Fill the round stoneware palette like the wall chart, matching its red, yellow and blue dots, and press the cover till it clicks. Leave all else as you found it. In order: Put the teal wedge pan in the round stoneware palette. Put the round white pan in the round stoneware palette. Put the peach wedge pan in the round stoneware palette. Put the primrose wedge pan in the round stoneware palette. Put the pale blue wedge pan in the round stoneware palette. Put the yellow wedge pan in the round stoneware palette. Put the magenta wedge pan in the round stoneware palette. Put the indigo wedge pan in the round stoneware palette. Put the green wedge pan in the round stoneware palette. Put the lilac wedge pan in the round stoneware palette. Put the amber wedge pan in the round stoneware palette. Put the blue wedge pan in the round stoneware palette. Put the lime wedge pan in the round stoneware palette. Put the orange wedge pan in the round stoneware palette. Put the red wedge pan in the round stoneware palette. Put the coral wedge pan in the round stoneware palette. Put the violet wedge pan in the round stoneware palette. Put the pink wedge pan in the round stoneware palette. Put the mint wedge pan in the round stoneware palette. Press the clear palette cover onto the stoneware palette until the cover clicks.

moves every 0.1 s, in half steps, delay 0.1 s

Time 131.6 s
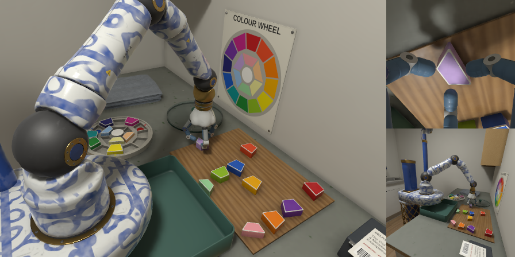C534 R514647437500600500594500466039t500472633i524514632m476514633e474525398

R500504500t500505500
Rt500504500i496498500m505497500
Rt500498500i496498500m500500499
Ri496498500
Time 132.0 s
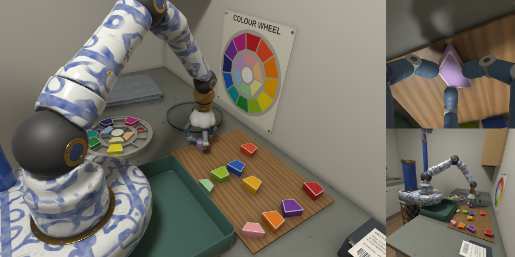C534 R513648437500600500594500466030t500477633i520511633m480512634e474525398

R500502500t500501499i498499499m503498498
Rt500504498i496498497m507496497
Ri497499498m506496498
R500496500i496498498
R500490500m505497498
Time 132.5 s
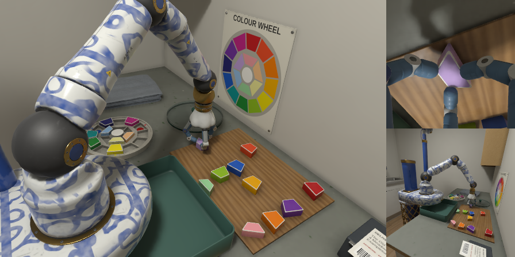C534 R514648437500600500594500466029t500476632i518510632m481511632e474525398

R500478500i496497497m505497497
R499468498
R499462498
R500462500
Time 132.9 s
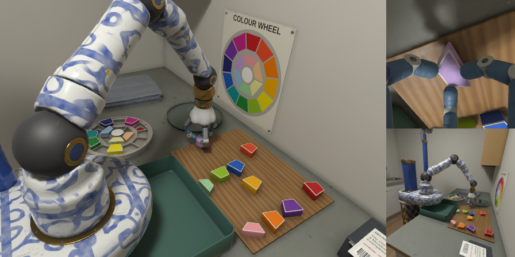C534 R513644437500600500594500466028t500476633i518510632m481511633e473523397

R500476500
hold
hold
hold
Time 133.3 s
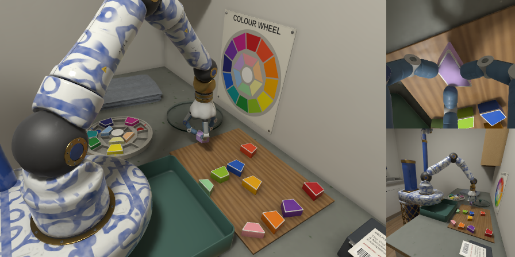C534 R513639437500600500594500466028t500476633i518510632m481511632e472520395

R483492505500494500500
R462484512500486500500
R425482523500474500500
R393484532498462501500
